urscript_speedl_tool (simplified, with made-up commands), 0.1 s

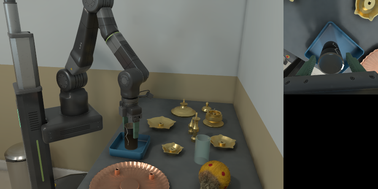R -47 481 934, 0 100 0, 50 0 -86, 80. Base. Camera 561, 0 33 95, 100 0 0

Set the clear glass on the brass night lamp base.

speedl(in_tool([-0.001, -0.002, -0.081, 0.00, 0.00, 0.00]), a=5)
rq_move(70)
set_base([0.000, 0.000, 0.00])
